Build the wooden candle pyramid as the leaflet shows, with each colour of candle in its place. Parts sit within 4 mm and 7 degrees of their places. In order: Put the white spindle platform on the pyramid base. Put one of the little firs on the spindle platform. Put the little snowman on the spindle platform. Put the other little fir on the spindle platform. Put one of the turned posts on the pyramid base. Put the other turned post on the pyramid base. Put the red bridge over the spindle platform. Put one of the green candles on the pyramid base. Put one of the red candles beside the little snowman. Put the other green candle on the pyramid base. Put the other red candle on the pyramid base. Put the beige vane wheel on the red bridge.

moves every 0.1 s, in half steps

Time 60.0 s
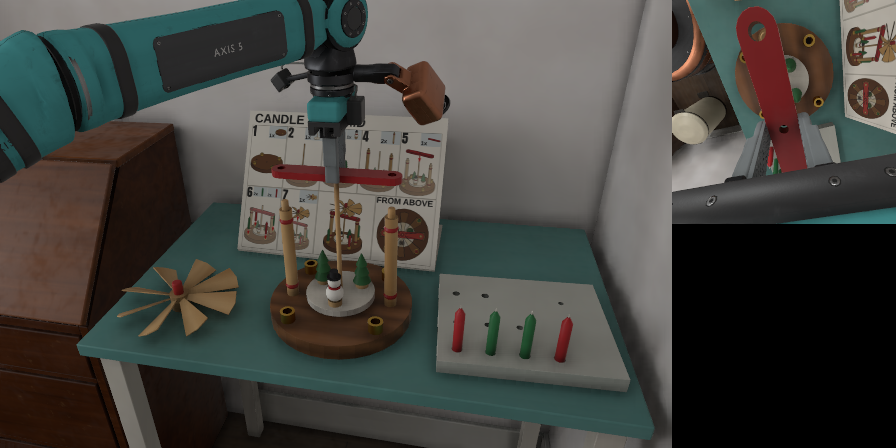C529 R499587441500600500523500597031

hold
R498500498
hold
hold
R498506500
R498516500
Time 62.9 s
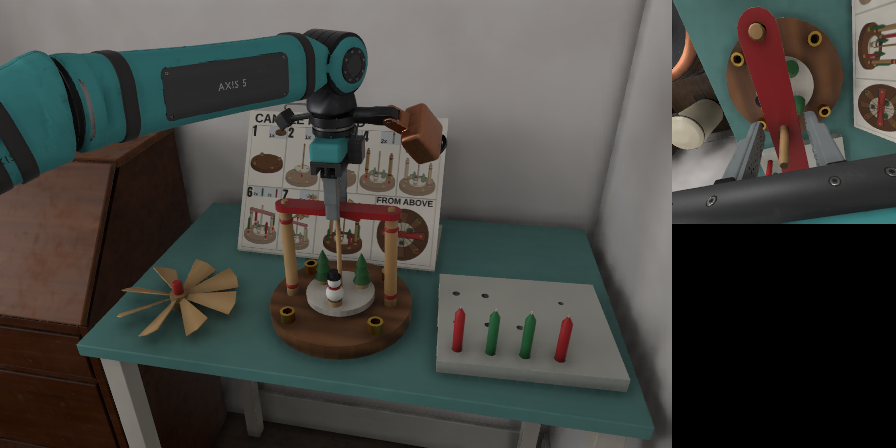C529 R499601441500600499523501597044

R513432493500496498500
R535414488499492492500
R563428472497486486500
R587462457496482479500
R602500444496478476486
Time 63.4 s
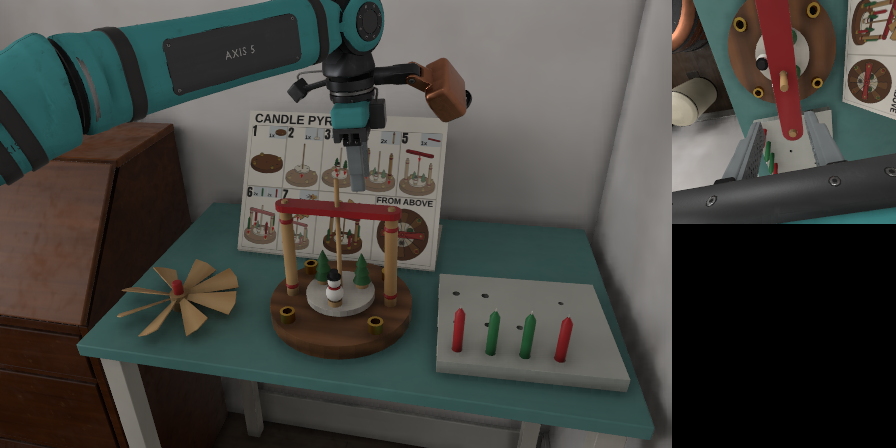C529 R511588436509600499514500599044

R607524437497478474500
R605542432499476474500
R600552430499474472500
R590564429501472472500
R580570428501472472500
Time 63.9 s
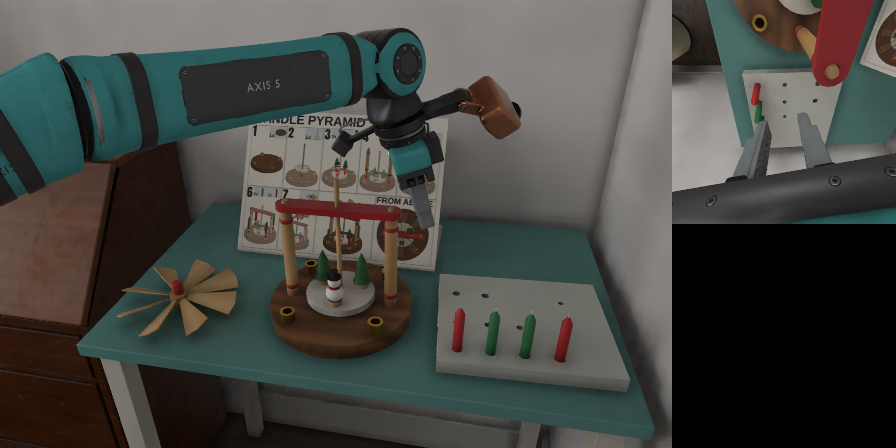C529 R533599421529596502495500600030

R572578427503472472500
R568580429503472472500
R563584432505474474500
R559584438504476476500
R547576451504480480500
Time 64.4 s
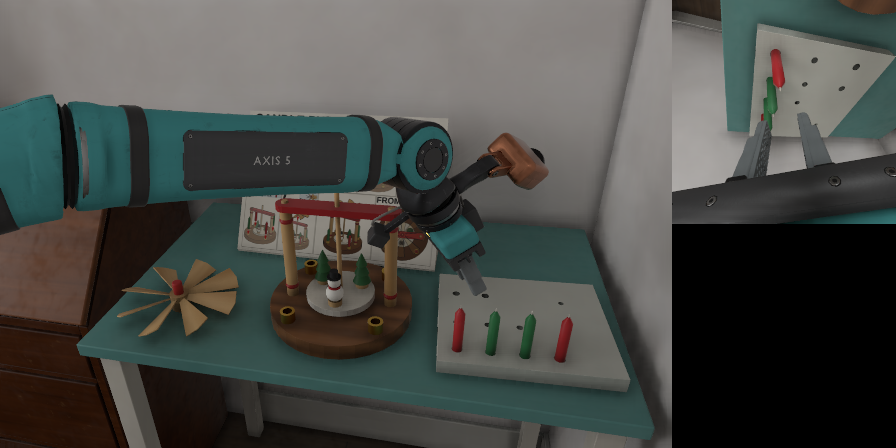C529 R548618407545589512475500597030

R535562471
R523542488501494492500
R510522497
hold
hold
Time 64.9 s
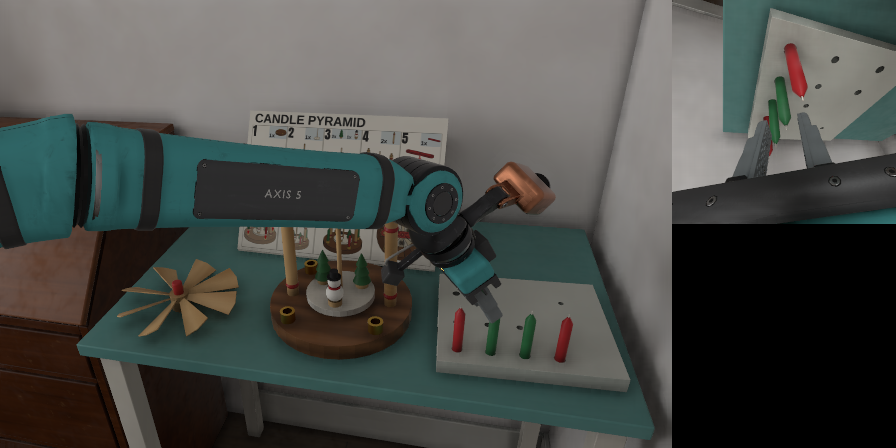C529 R553625404548587514471500596030

hold
hold
R506510503
R512520503
R517530506
R516532506
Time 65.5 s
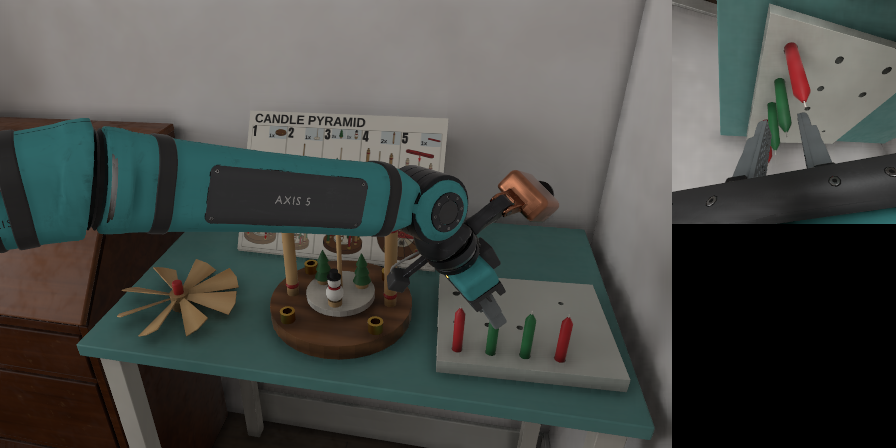C529 R555629405548587514471501596030

R514526503
R510518503
hold
R502504502
hold
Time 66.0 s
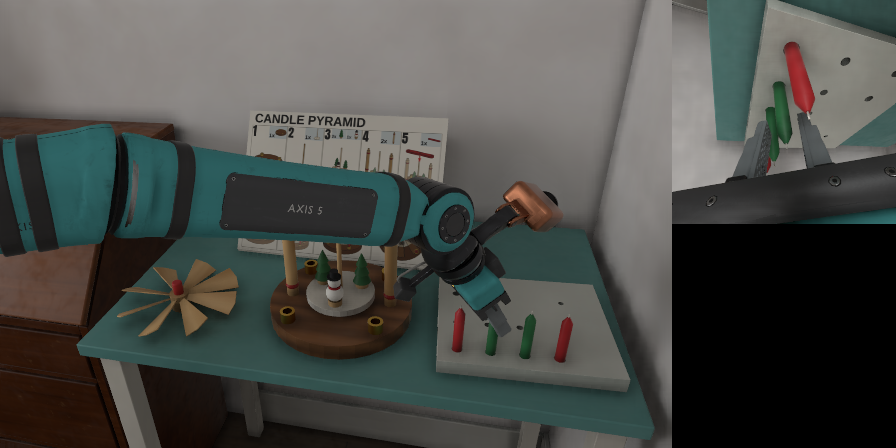C529 R557633406548587514471501596030

R498500500500500500470
hold
hold
R498496500
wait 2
R498488500
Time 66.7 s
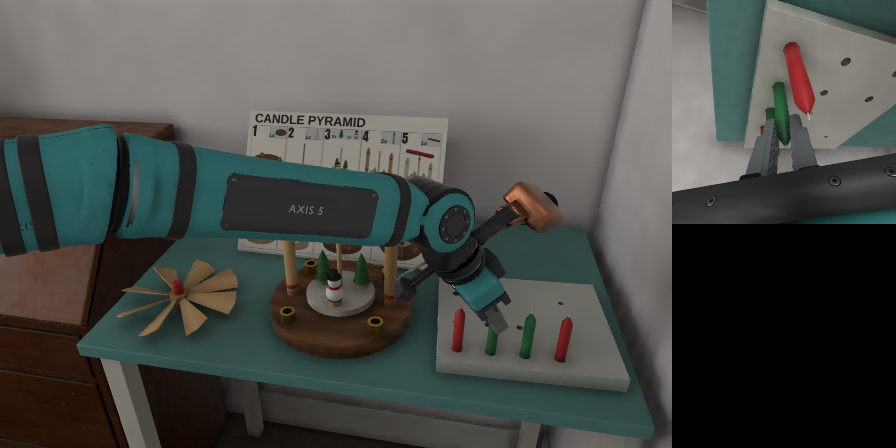C529 R557633406548587514471500596014

R498474500
R496460498
R496456498
R483454488500498500500
R462454474500494500500
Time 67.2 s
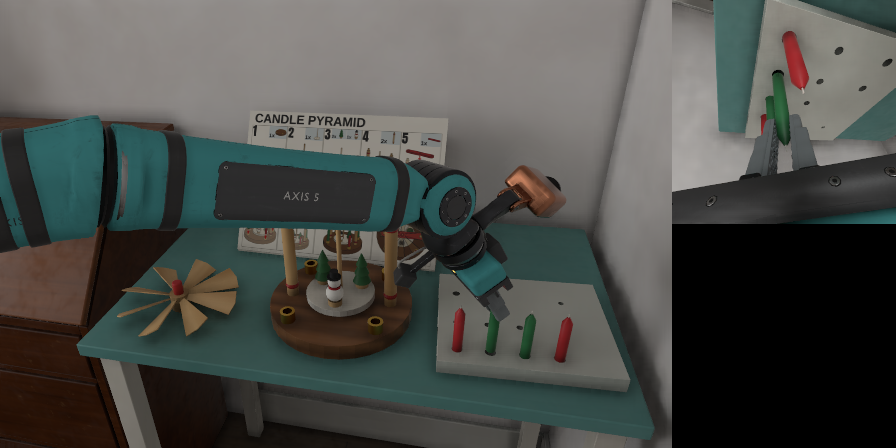C529 R556626405548587514470500596014

R431456465500488500500
R402462472502484500500
R384472492500482500500
R376478517500482500500
R376484535500482500500
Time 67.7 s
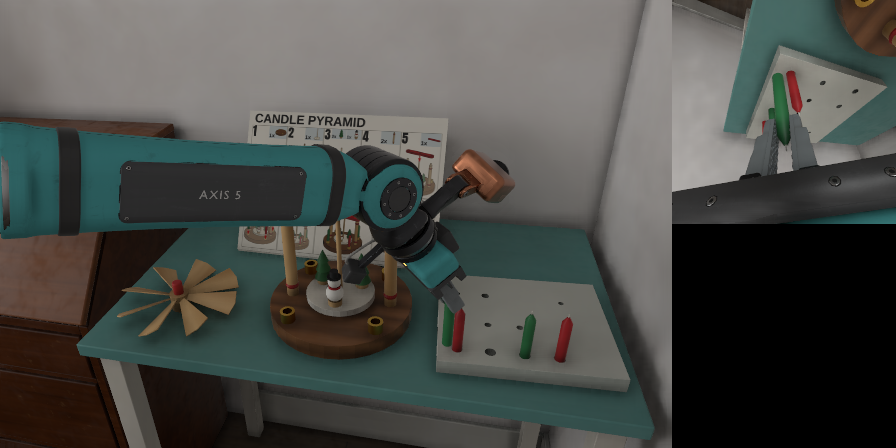C529 R536619401546586520460501592014

R377488546502480500500
R378490548502480502500
R378490550502480502500
R378490552500482500500
R378492552500482500500
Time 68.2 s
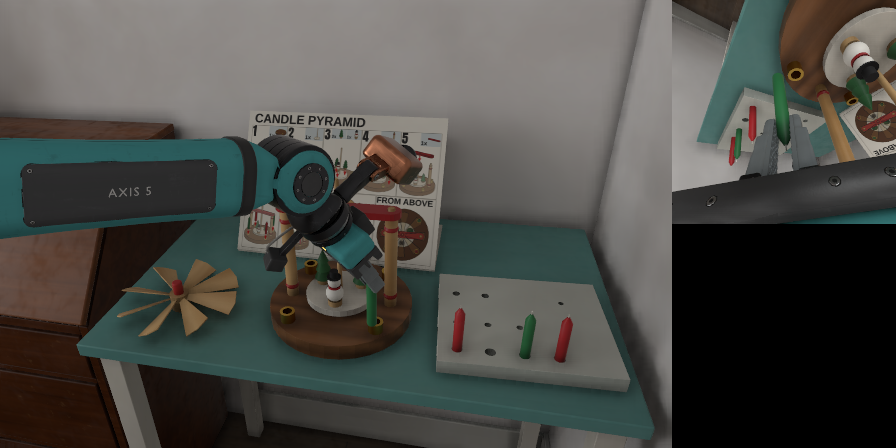C529 R509617412543586526447501585014

R380492554502482500500
R380496556502482502500
R386500557502482502500
R398510554500482502500
R423518544500486504500
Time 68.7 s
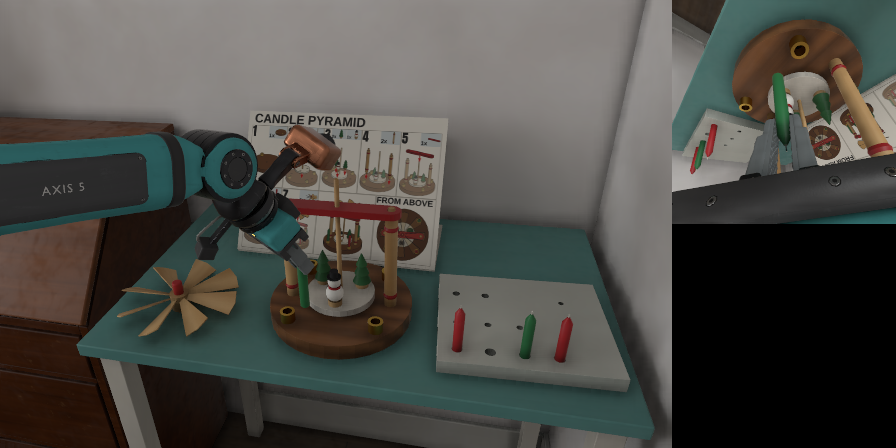C529 R484617424540586532436501577014

R453526529
R478524514
hold
R496504500500498500500
R498498500
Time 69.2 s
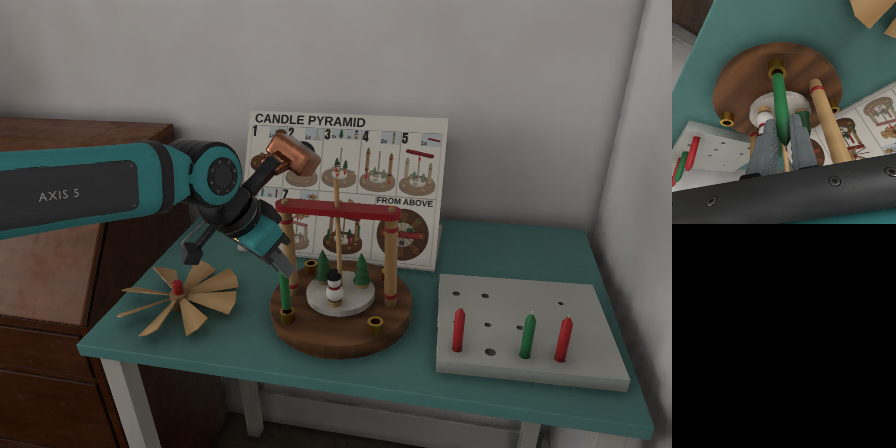C529 R478621428537587533433500574014

hold
hold
hold
R500500498
R500502500
R500508500
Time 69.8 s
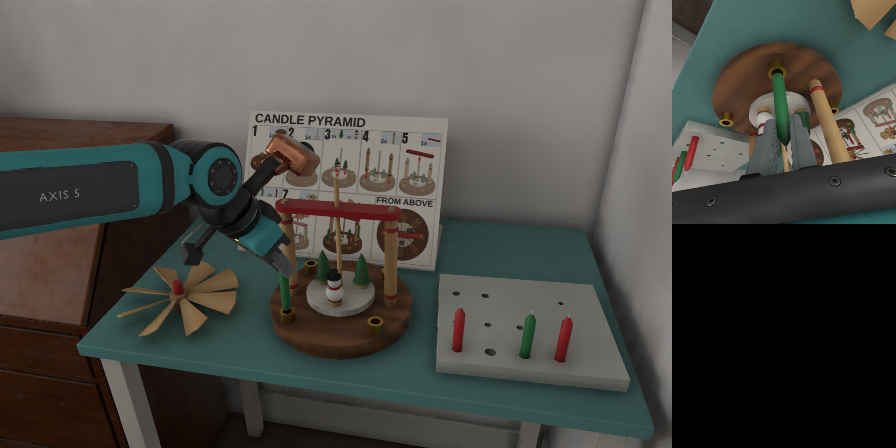C529 R478621428537587533433500574014

R498510500
R498514498
R498516498
R498518498
R498518498
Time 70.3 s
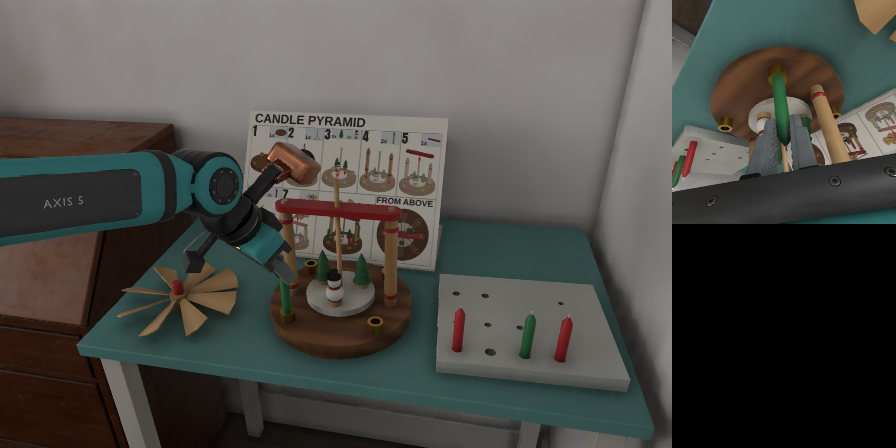C529 R478625428537587533433500574014

R498514498
R500510500
hold
hold
hold
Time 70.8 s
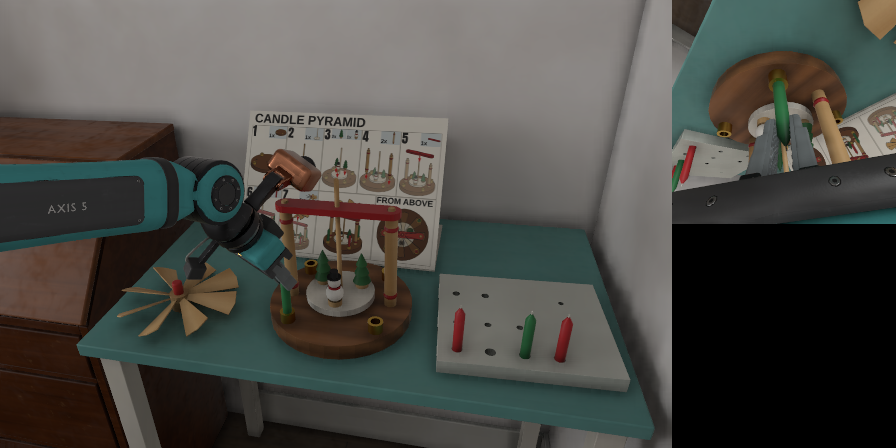C529 R478627428537587533433500574014

R498500498500500500512
hold
hold
hold
R496486496
R489468489
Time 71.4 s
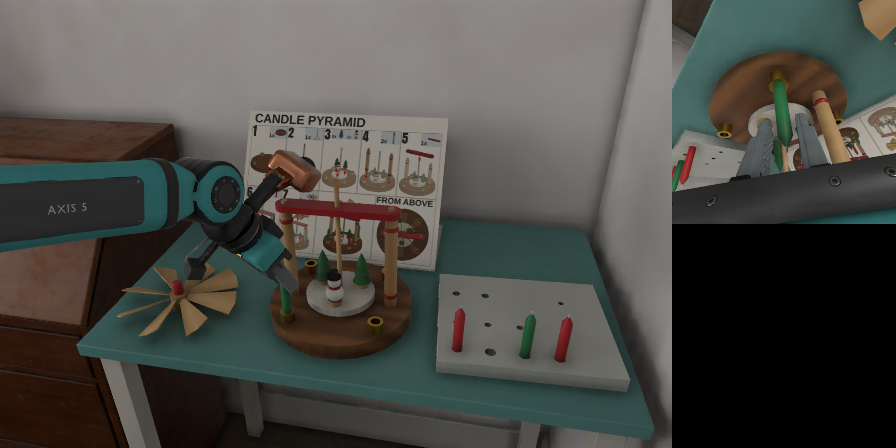C529 R478627428537587533433500574026

R491448485
R502436482
R529438477502498500500
R562452468
R588472461500500500504
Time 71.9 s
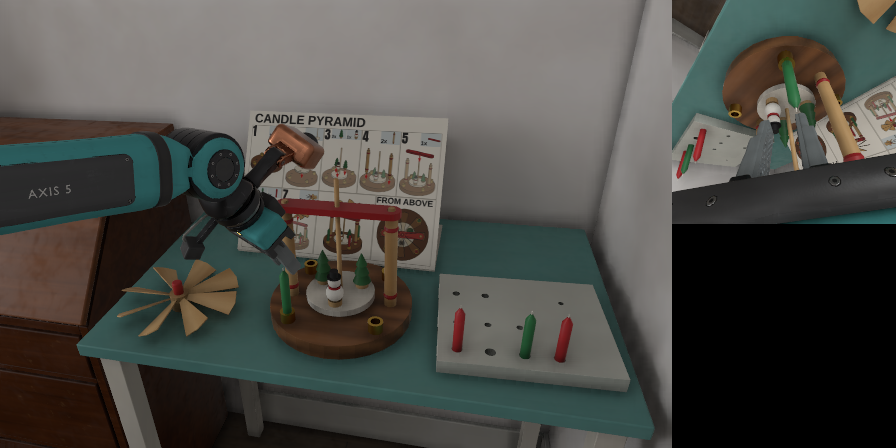C529 R481615424536587534432499573026

R607490459
R613502457
R617508458
R615512458
R615516460
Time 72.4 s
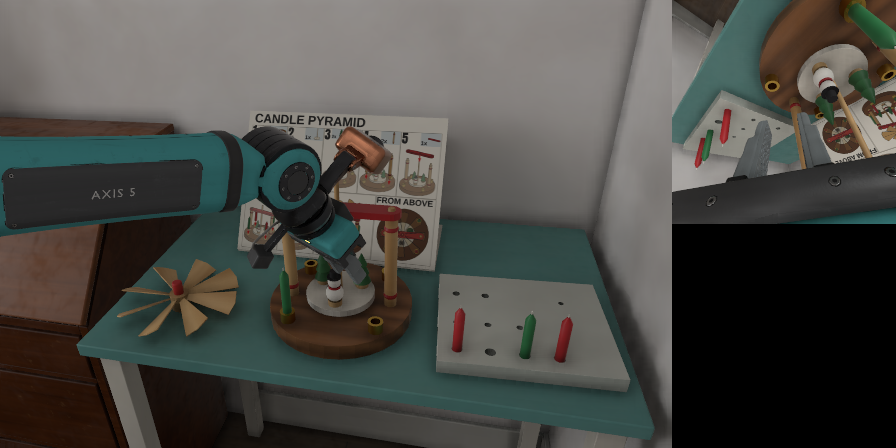C529 R506615415536587534432499574030

R617518460
R617520462
R612520463500502498500
R606524467
R589526475
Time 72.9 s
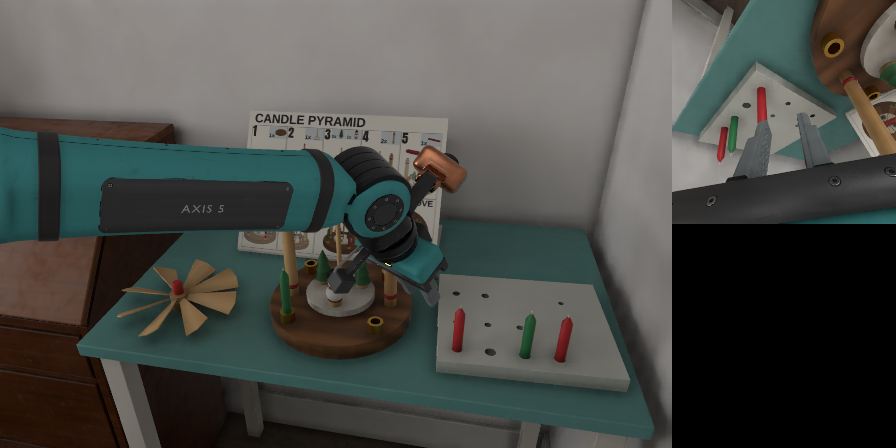C529 R532620407536587534433499574030

R566530487
R538522498
R516512502
R502502500
hold
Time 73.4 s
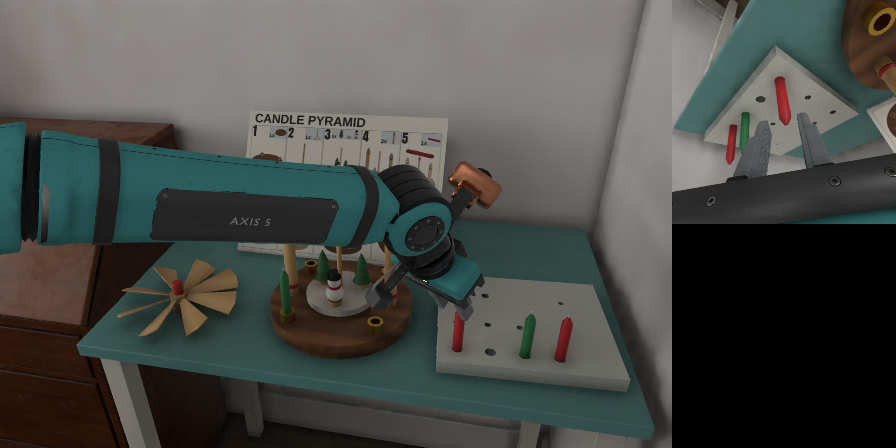C529 R541625405537587534433500574030

hold
hold
R503510506
R507520511
R513530513
R513530511
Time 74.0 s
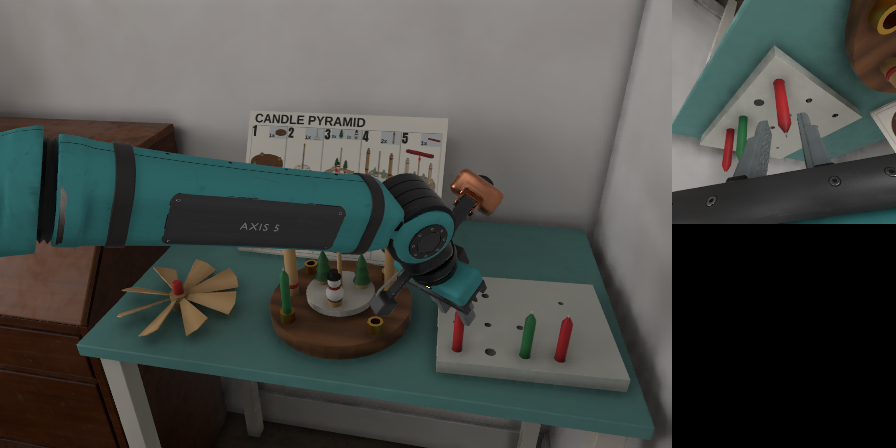C529 R543629407537587534433500574030

R509524509
R505518507
R504510504
hold
R500500502
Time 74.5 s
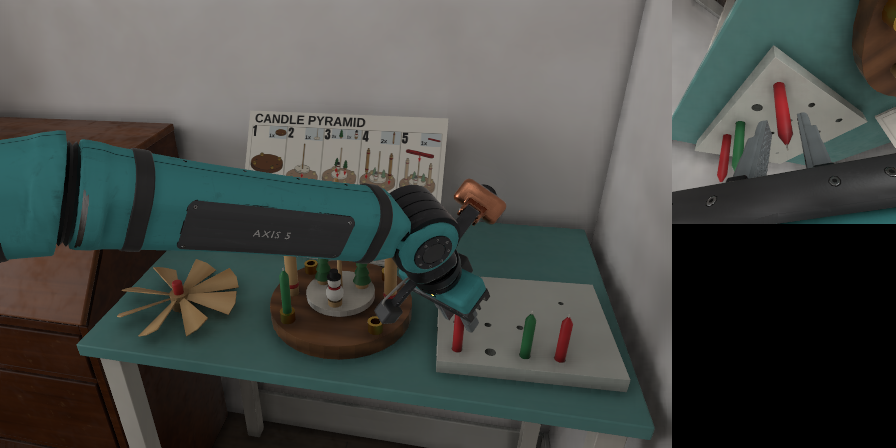C529 R545633408537587534433500574030

hold
R498498500500500500470
hold
hold
hold
R498490500
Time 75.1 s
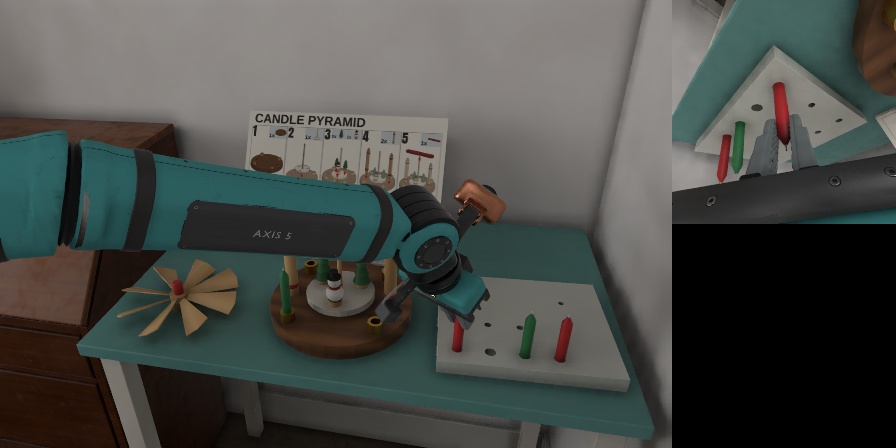C529 R545633408537587534433500574013

R498476500
R498462500
R496456500
R486458503
R469460509
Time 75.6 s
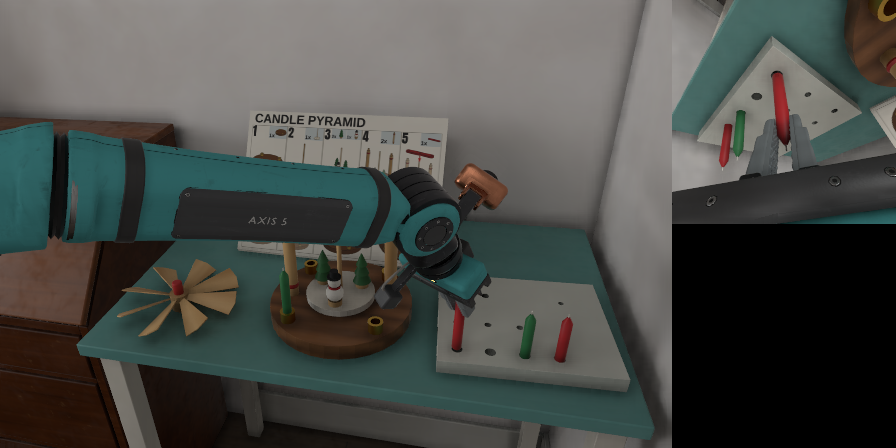C529 R544626409537587534433500574013

R444460518
R417460528
R400466534
R391474539
R398484538
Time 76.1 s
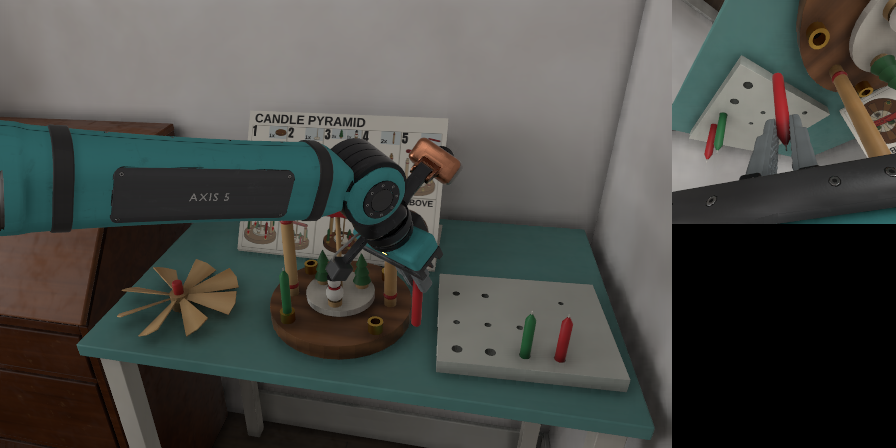C529 R527619415537587533433500574013

R410490535
R435500523
R462514514
R483518504
R494512501
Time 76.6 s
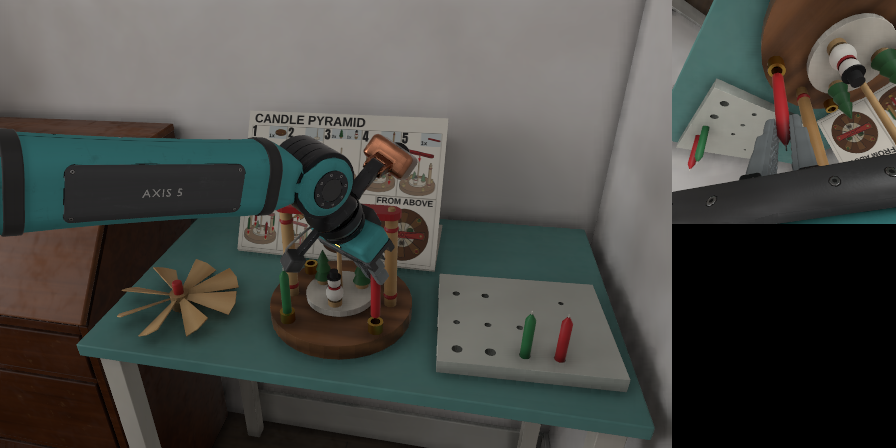C529 R514620420537587533433500574013

hold
hold
hold
R500500498
R500504498
R500508498
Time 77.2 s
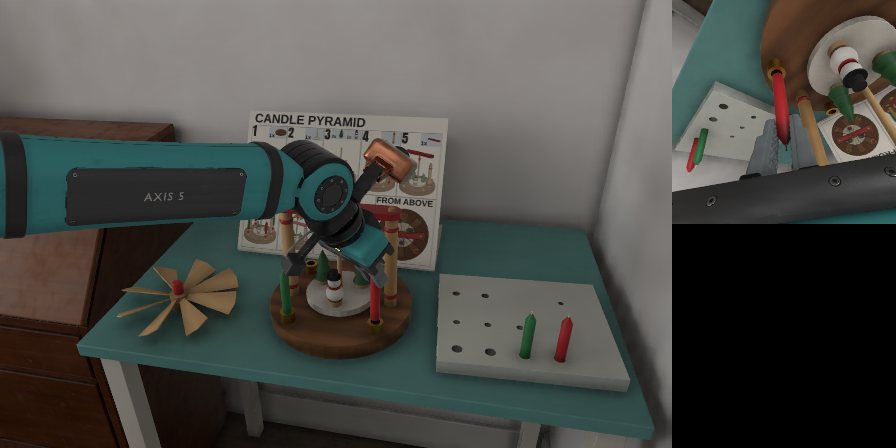C529 R514621420537587534433500574013

R498510498
R498514498
R498516498
R498518500
R498516500
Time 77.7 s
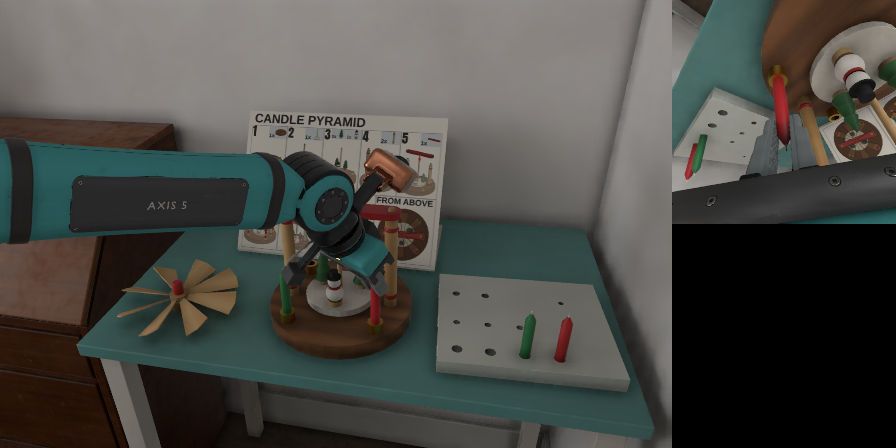C529 R514625420537587534433500574013

R498514500
R498508498
R498504498
hold
hold
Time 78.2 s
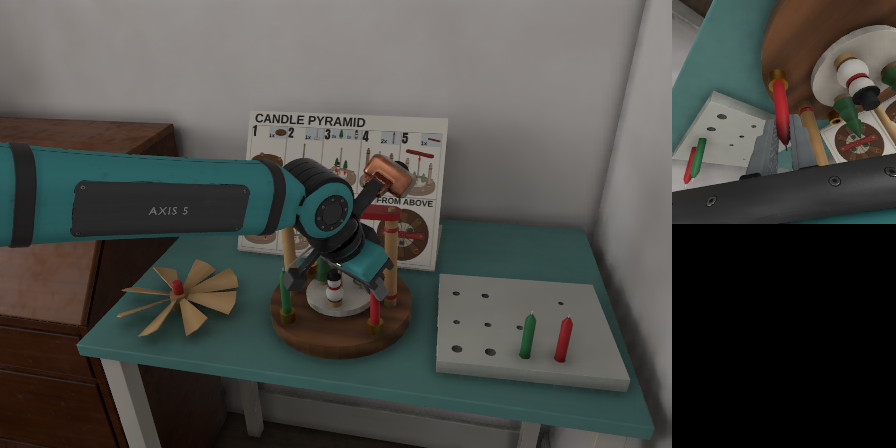C529 R514627420537587534433500574013

R500500500500500500512
hold
hold
hold
R494486495
R487468489498500500500
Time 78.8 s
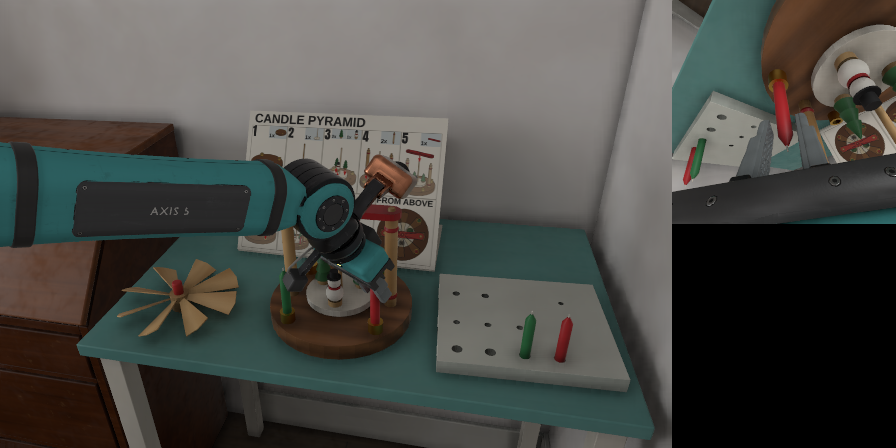C529 R514627420537587534433500574025

R490448485496496504500
R502436484493490507500
R532440483489484513500
R567454477482478516500
R598472470480476518504
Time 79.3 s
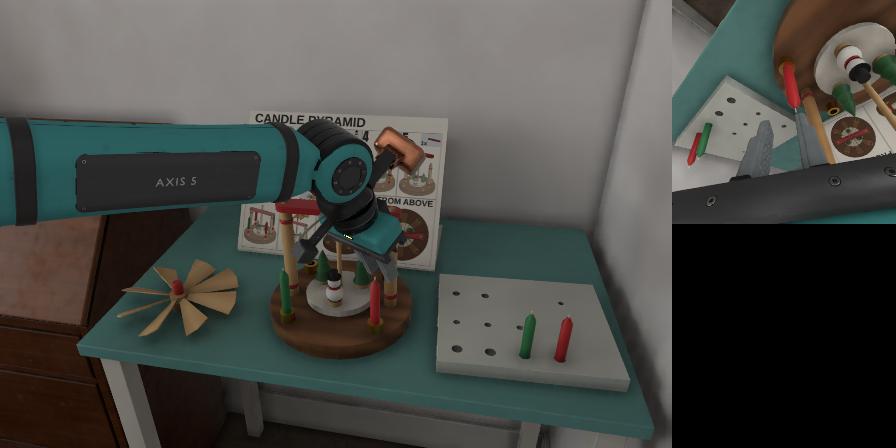C529 R518615416528591530427500568025

R614490468478476520500
R620502468476476518500
R620510468476476518500
R620514468476478516500
R620516468474478515500
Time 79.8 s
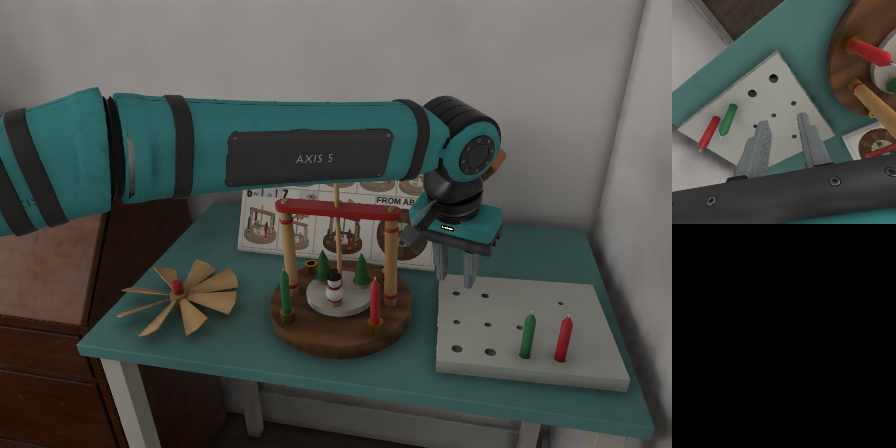C529 R544616409510598517415500553029

R616520470474478513500
R610524471475478511500
R589528477481482508500
R558532486485488505500
R529526493
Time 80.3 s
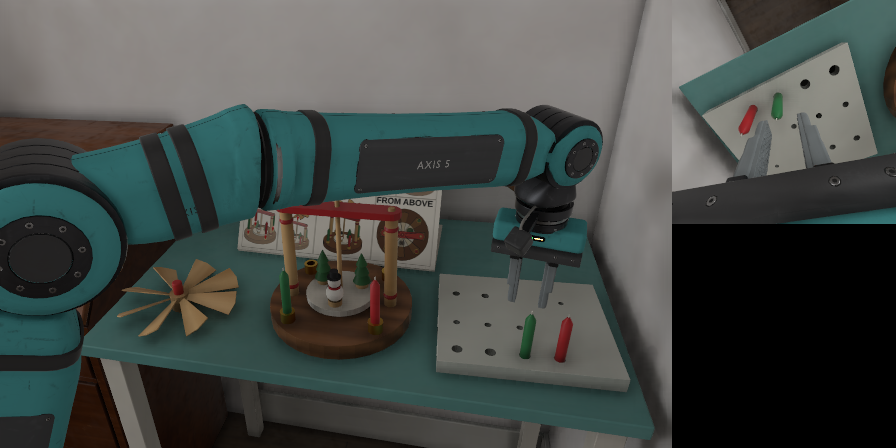C529 R567622403500600502408499540029

R508514497
hold
R498498500500500500500
hold
hold
